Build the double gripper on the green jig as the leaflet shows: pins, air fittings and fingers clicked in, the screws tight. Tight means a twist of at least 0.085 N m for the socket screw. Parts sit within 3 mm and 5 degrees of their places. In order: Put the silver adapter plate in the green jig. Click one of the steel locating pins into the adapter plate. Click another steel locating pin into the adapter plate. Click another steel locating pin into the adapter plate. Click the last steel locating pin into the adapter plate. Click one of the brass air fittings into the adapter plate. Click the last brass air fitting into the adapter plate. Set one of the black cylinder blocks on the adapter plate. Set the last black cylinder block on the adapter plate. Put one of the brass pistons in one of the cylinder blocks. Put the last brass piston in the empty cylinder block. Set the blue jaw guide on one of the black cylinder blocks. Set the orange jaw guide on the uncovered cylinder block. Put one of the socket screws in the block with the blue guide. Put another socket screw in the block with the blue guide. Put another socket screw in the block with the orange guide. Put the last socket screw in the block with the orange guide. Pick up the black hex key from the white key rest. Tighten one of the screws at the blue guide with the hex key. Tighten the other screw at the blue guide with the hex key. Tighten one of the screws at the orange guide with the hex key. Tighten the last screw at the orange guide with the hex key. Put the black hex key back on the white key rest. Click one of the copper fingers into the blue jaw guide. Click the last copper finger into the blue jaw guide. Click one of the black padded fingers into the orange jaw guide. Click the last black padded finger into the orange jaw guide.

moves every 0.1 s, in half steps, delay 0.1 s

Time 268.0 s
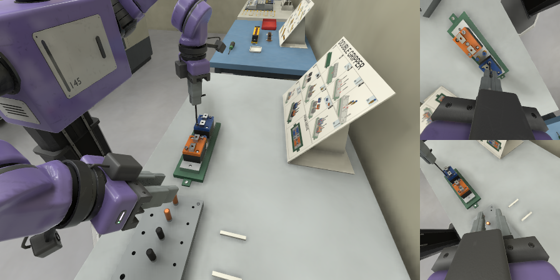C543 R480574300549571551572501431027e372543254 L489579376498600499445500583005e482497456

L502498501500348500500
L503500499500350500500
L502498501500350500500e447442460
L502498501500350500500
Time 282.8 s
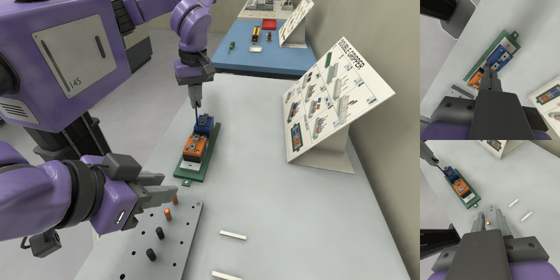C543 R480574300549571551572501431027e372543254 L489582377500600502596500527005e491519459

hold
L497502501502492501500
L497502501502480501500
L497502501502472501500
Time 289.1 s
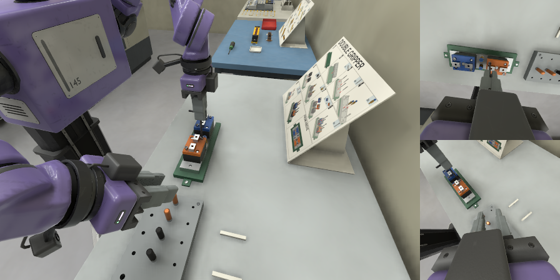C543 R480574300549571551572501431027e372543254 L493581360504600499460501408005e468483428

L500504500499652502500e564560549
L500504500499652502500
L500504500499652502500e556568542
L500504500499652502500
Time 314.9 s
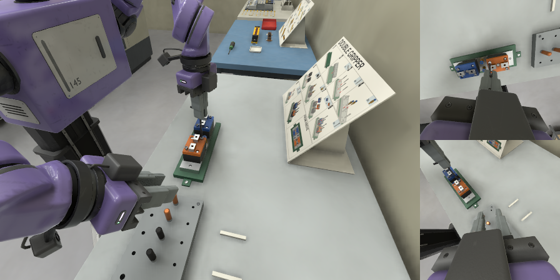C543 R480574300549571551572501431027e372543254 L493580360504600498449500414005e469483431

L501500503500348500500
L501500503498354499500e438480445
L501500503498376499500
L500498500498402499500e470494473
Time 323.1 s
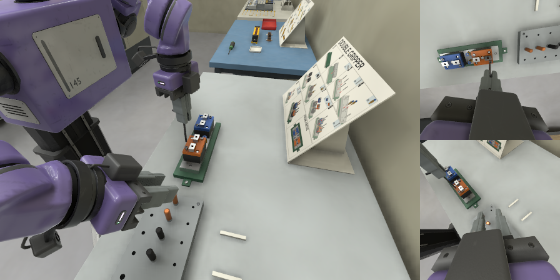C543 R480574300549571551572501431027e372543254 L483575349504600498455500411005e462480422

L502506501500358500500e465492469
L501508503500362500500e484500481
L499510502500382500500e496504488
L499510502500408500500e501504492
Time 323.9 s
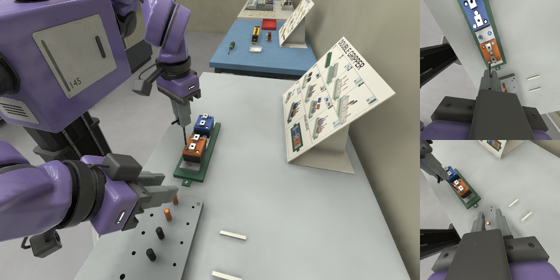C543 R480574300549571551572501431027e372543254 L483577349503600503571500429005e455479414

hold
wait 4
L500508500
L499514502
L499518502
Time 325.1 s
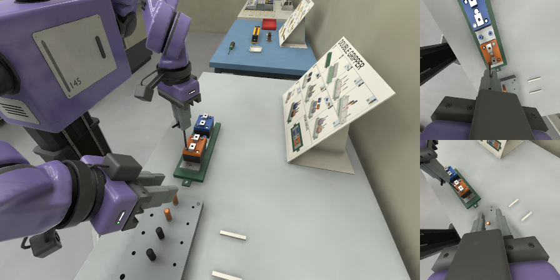C543 R480574300549571551572501431027e372543254 L483580350503600503571500430005e455480413

L500504500
hold
hold
L500502500500524500500
L499504502500554500500
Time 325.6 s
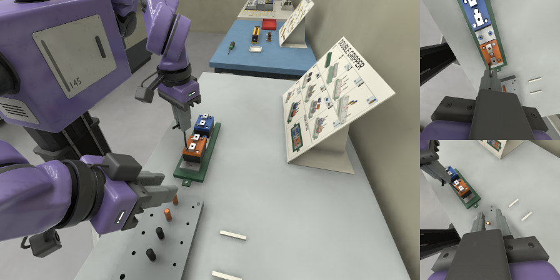C543 R480574300549571551572501431027e372543254 L483581350503600503571500429005e455480413

L500504500500594500500e544512530
L500504500500622500500
L500504500499642502500e571530548
L500504500501650503500
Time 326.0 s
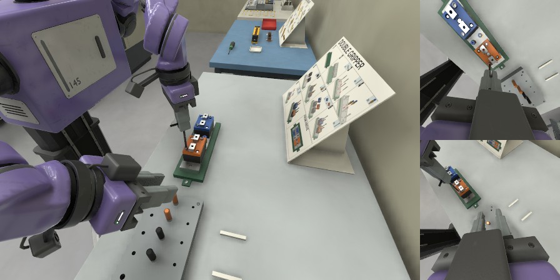C543 R480574300549571551572501431027e372543254 L483581349505600502534500406005e460481417

L500504500501652503500e577548550
L498504499502652501500
L498504499500652500500e573562544
L498504499500652500500
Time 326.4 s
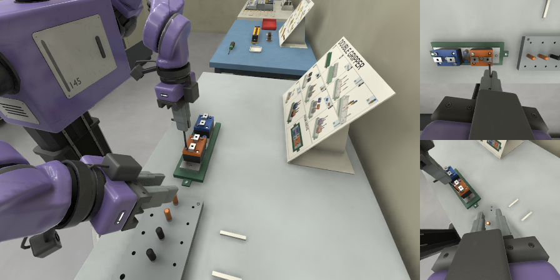C543 R480574300549571551572501431027e372543254 L483581349505600498449500414005e472488425

L497504501500652500500e563572536
L497504501502652501500
L497504501502652501500e551576525
L497504501502652501500
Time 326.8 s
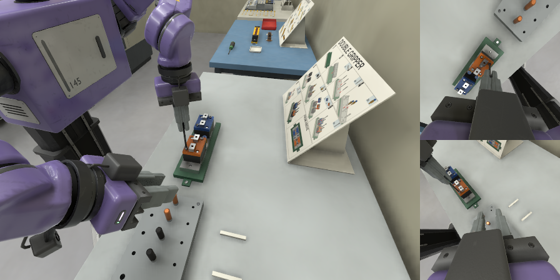C543 R480574300549571551572501431027e372543254 L482581349502600495401501486005e482499431

L497504501499652502500e538574513
L497504501499652502500
L497504503499652502500e527570507
L497504503499652502500
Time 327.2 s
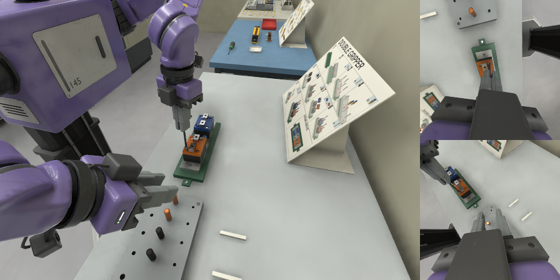C543 R480574300549571551572501431027e372543254 L482581349498600497427500568005e489510433

L499504504499652502500e520568499
L499504504499654502500
L499504504499654502500e514566493
L499504504499652502500
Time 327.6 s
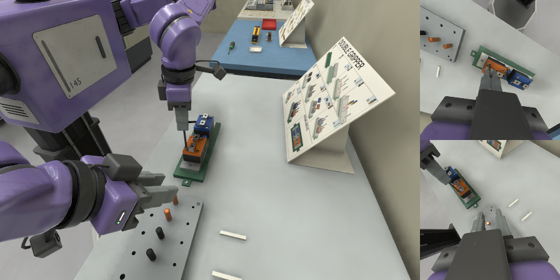C543 R480574300549571551572501431027e372543254 L482581350496600500507500600005e492520433

L499504502500652500500e508564490
L499504502500648500500
L499504502502628501500e503556488
L499502502502600501500
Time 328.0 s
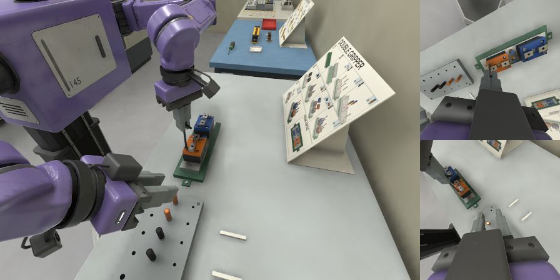C543 R480574300549571551572501431027e372542254 L482581350498600503582500558005e493530431

L499494502501562503500
L499484502499526502500
L497482501499486502500
L497486501500450500500
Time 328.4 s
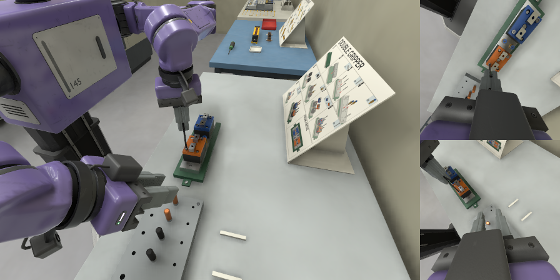C543 R481574300549571551572501431027e372543254 L482581350500600505599500517005e494535430

L498496499500410500500e498462506
L498498499500378500500
L499500497500360500500e495448513
L498498499500352500500e493448508
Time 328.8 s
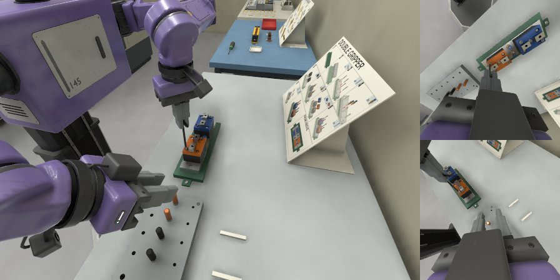C543 R480574300549571551572501431027e372543254 L482579350498600504582500557005e493528431

L499500497500350500500
L501498498500350500500e487444510
L501498498499350502500
L501498498499350502500e482440508
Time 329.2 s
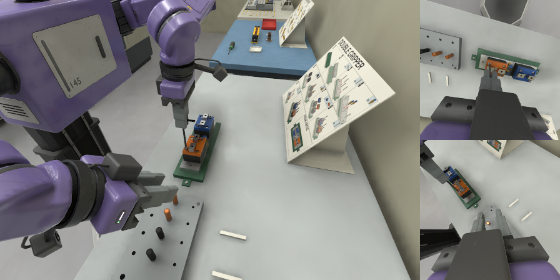C543 R480574300549571551572501431027e372543254 L482579349496600500508500600005e492519433

L503500499500348500500
L503500499500348500500e475438499
L503500499500350500500
L503498499500350500500e467438491
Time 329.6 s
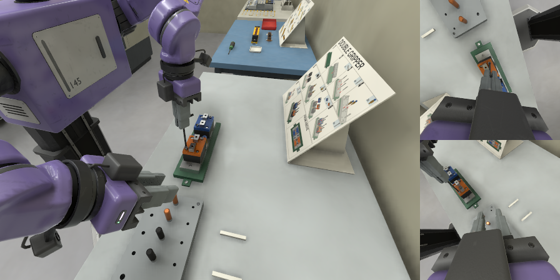C543 R481574300549571551572501431027e372543254 L482579349497600497427500569005e488508433

L503498499500350500500
L502498501499350502500e454436480
L502498501500350500500
L502498501500350500500e443438471
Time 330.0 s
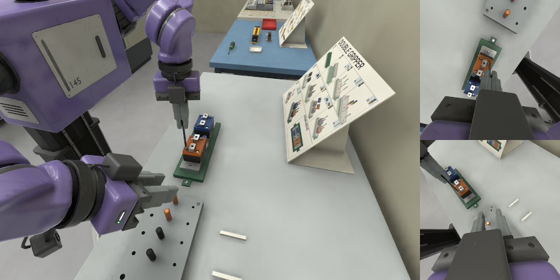C543 R481574300549571551572501431027e372543254 L482579349501600496401500487005e481497431

L503500503500348500500
L503500503500348500500e436448461
L503500503498348499500
L501498503500350500500e429460457
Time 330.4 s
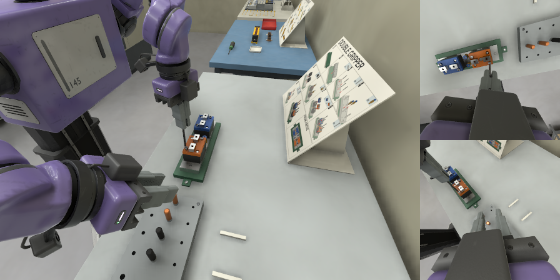C543 R480574300549571551572501431027e372543254 L483579349504600498458500409005e468484423

L501498503500350500500
L499498502500354500500e434474456
L499498502498374499500
L499500502498402499500e475492481
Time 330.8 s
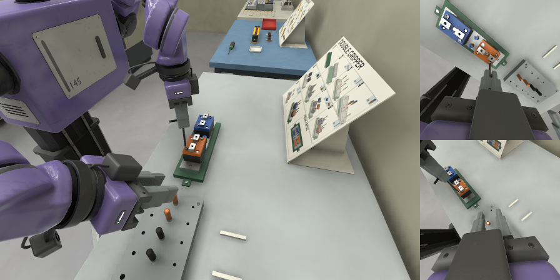C543 R480574300549571551572501431027e372543254 L483579350504600502533500406005e458480417

L499504502500440500500
L499506502
L501508503
L500506500
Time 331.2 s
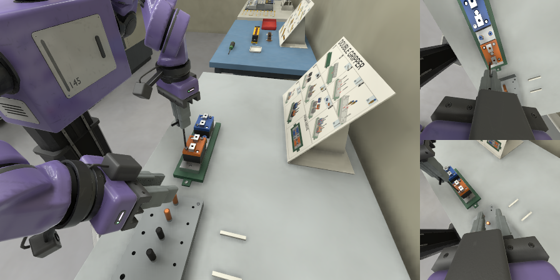C543 R480574300549571551572501431027e372543254 L483579350503600503571500430005e455479414

L500508500
L500508500
L500508500
L499508502
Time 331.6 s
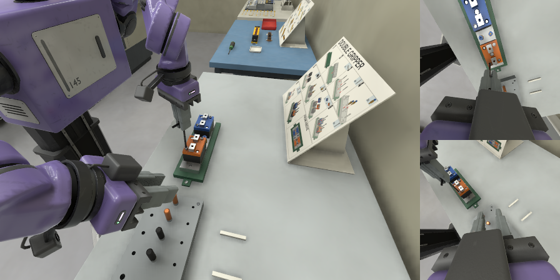C543 R480574300549571551572501431027e372543254 L483581350504600503571500430005e455480413

L497506501
hold
hold
hold
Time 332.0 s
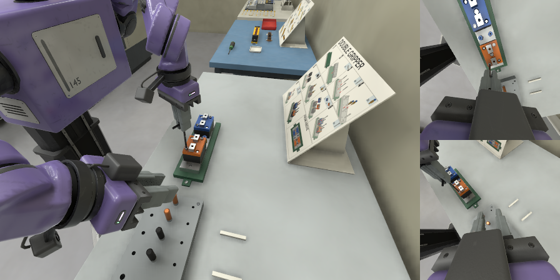C543 R480574300549571551572501431027e372543254 L483581350504600503571500430005e455480413

L500504500499524502500e519506512
L500504500499554502500
L500504500499594502500
L501504498500624500500e562524540
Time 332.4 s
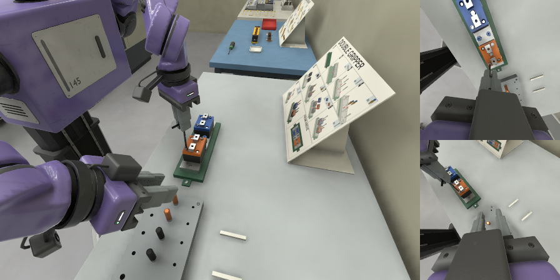C543 R480574300549571551572501431027e372543254 L483581350504600503563499422005e457480414

L499504497502642501500
L499504497502650501500
L498504499501652503500e576550548
L498504499501652503500
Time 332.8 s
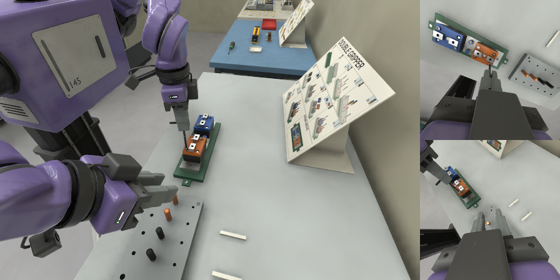C543 R480574300549571551572501431027e372543254 L483581349506600500491500400005e467484421

L498504499501652503500e573566544
L498504499500652500500
L498504499500652500500e561572535
L497504501500652500500
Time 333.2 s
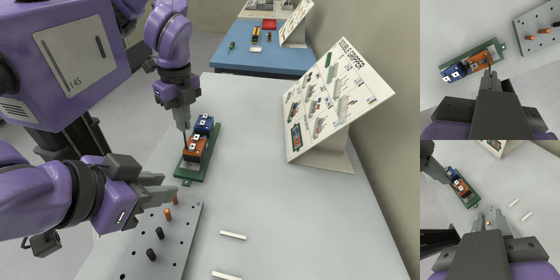C543 R480574300549571551572501431027e372543254 L483581349503600496417500444005e478494428

L497504501500652500500e549576524
L497504501500654500500
L497504501499654502500e536574512
L497504501499652502500
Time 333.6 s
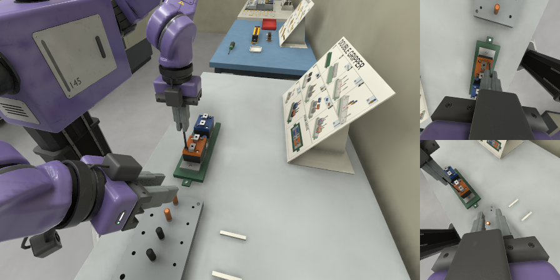C543 R480574300549571551572501431027e372543254 L482581349500600496404501530005e486505433

L497504501499652502500e527572502
L497504501499652502500
L497504503499652502500e519570495
L499504504500652500500
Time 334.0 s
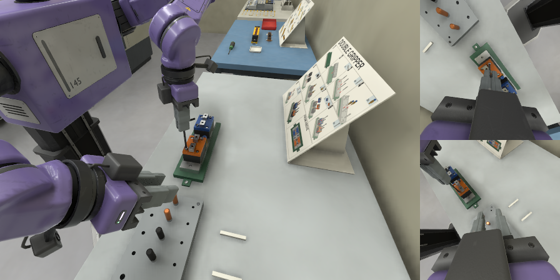C543 R481574300549571551572501431027e372543254 L482581349496600498463500593005e491516433

L499506504500652500500e512564492
L499506504500654500500
L501506503501654503500e507564492
L501506503501648503500
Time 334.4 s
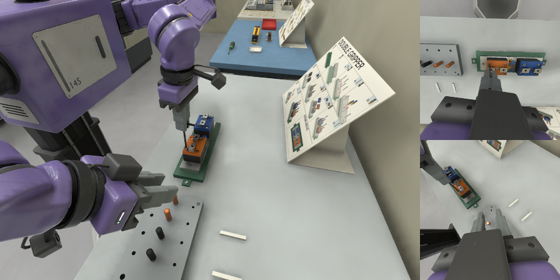C543 R480574300549571551572501431027e372543254 L482581350497600502549500587005e493526432

L501506503501628503500e503556488
L499504502500600500500
L499494502500562500500
L499484502499526502500
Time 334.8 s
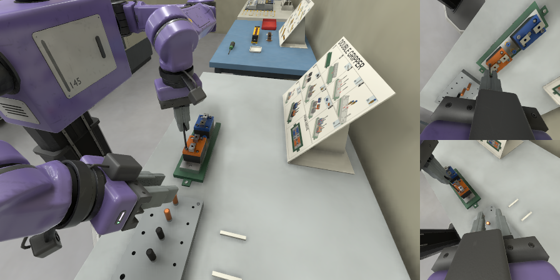C543 R480574300549571551572501431027e372543254 L482581350499600504596499528005e494534431

L500482500501486503500
L498486499499450502500e499476502
L498496499500410500500e499468504
L498500499500378500500
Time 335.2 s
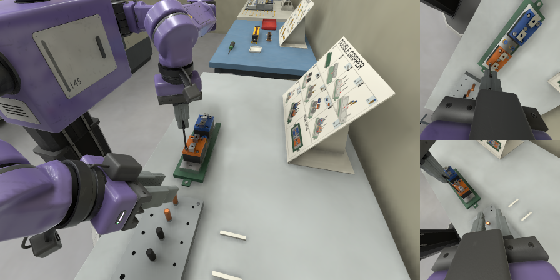C543 R480574300549571551572501431027e372543254 L482579350498600504594500533005e493532431

L498500499500360500500e495444513
L498498499500352500500e493444512
L498498499500350500500
L499498497500350500500e488444508
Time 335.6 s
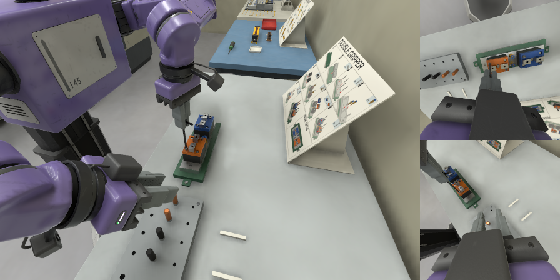C543 R481574300549571551572501431027e372543254 L482579350496600502551500586005e493524432

L501500496499350502500
L501500496499350502500e483442506
L503500499499348502500
L503498499500348500500e475438499
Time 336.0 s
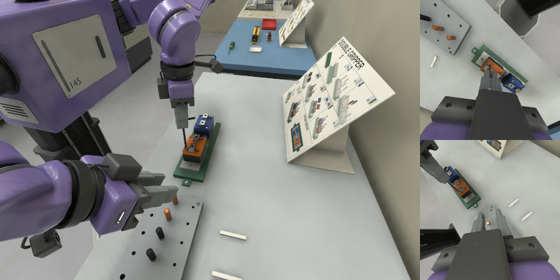C543 R480574300549571551572501431027e372543254 L482579349496600498465500594005e490514433

L503498499500350500500
L503498499500350500500e466436488
L502500501500350500500
L502500501499350502500e456434480
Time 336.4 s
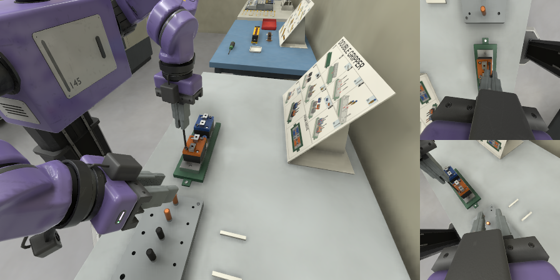C543 R480574300549571551572501431027e372543254 L482579349500600495402501520005e484500432

L502500501499350502500
L502498501499348502500e445440470
L503498503500348500500
L503498503500348500500e436448461
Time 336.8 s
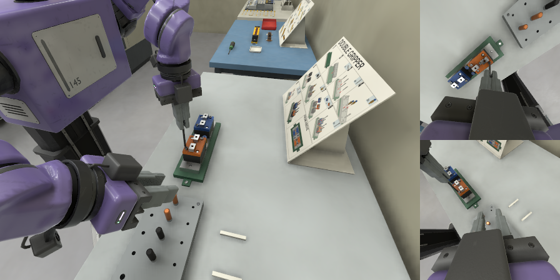C543 R480574300549571551572501431027e372542254 L482579349502600496416500446005e477492428

L503498503500350500500
L501498503500350500500
L501500503500350500500e431464453
L501500503500354500500
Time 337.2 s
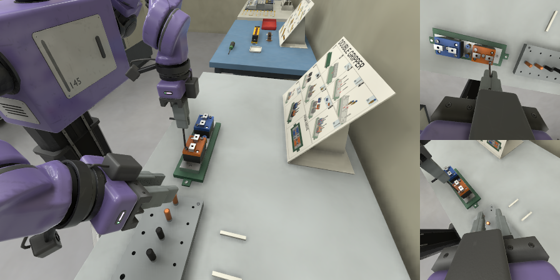C543 R480574300549571551572501431027e372543254 L483579350505600500490500401005e465483421

L499498502500374500500
L499500502498402499500e464490477
L499502502500440500500e492500493
L499506502500472500500
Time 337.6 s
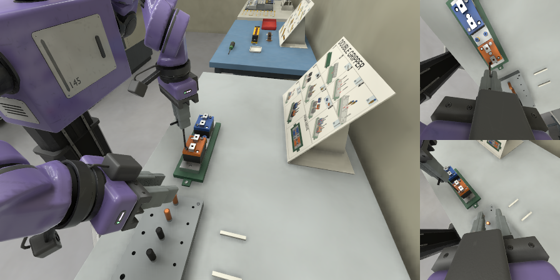C543 R480574300549571551572501431027e372543254 L483579350504600503566500425005e455479414

L499506502
L500508500
L500508500
L500508500
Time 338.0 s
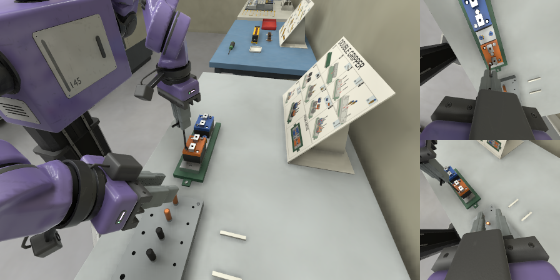C543 R481574300549571551572501431027e372543254 L483580350503600503571500430005e456480414

L499510502
L499512502
hold
hold
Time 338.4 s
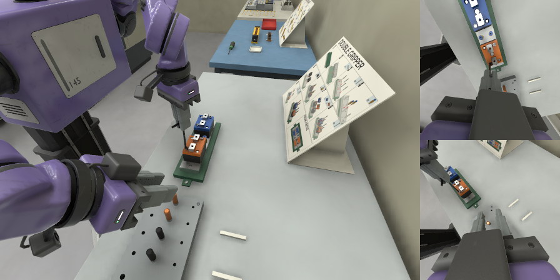C543 R480574300549571551572501431027e372543254 L483581350504600503571499430005e456480414

hold
L500502500e507504505
L500492500
L502486501
L502480501
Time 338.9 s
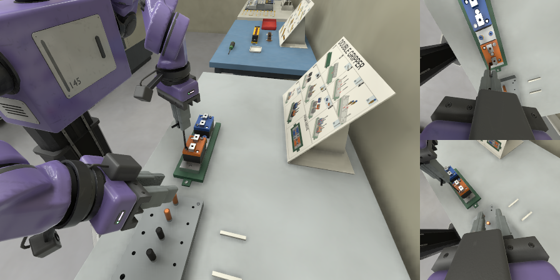C543 R480574300549571551572501431027e372543254 L483580350504600503571500430005e456480415

L499484502
hold
hold
hold
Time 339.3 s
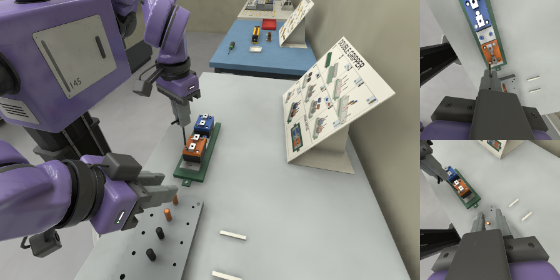C543 R480574300549571551572501431027e372543254 L483578350503600503571500430005e456479416

hold
hold
hold
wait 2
L501506498
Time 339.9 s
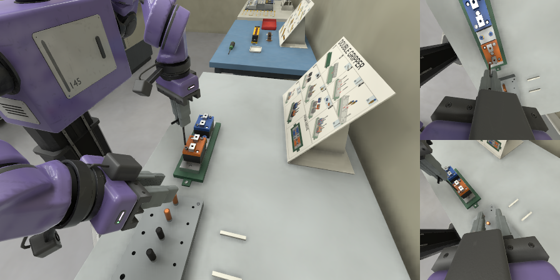C543 R480574300549571551572501431027e372543254 L483578350503600503571500430005e456479416

L501512498501500498500
L501516498
L501514498
L500512500
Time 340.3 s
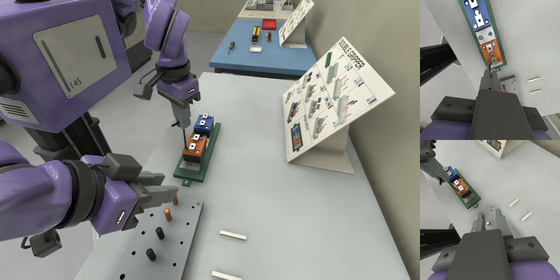C543 R480574300549571551572501431027e372543254 L483580350504600504571500430005e456480414

L500510500
L500508500
hold
hold
